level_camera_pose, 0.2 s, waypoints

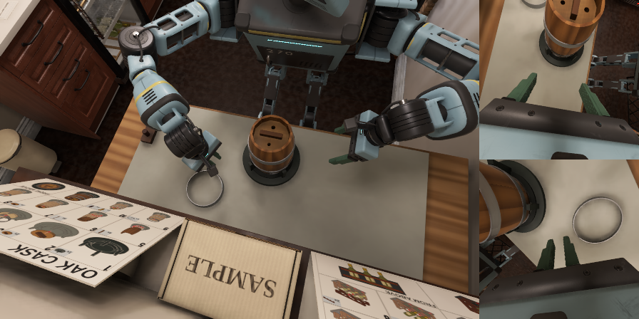R -165 774 298, 18 98 10, -65 20 -74, 18. L 196 688 292, -47 87 14, 28 -1 96, 84. Base. Camera 929, -10 93 35, 99 11 0
R459694325518598510435520426018 L549672323453587514528499596084 B500500500

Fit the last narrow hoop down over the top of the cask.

R456710322515598515430521432018 L549672323453587514528499596083 B499500500
